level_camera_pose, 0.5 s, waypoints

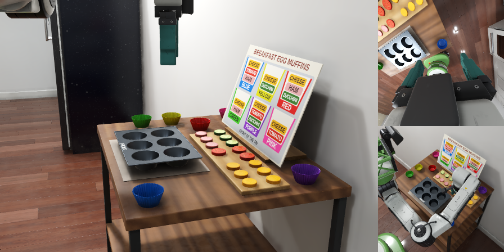R -37 117 823, 0 100 0, -1 0 -100, 94. Base. Camera 442, 0 31 95, 100 0 0
R491529456500600500499500400094 B500500500

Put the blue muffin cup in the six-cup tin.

R487546456500600500466500406037
